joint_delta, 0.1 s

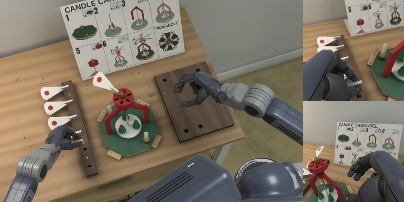R joints 88 82 -85 126 87 -39 49, 430 -162 266, 10 67 -74, 99 0 14, 29, tips 15 25 124, 24 69 125, 6 69 125, -10 40 66, -21 39 59. L joints 77 67 -105 107 69 -37 43, 470 179 85, -3 -55 -83, -100 1 3, 0, tips 15 -38 125, 17 -55 126, 7 -44 65, -10 -42 58, -22 -40 53. Torso joints 642. Base. Camera -37 88 1307, 42 -14 -90, -32 -95 -1

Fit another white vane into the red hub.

R500500500499500500500501t500500500i500500500m500500500r500500500l500500499 L441571587506563404552501t501494498i501505498m500500501r499500501l500500500 B500500500
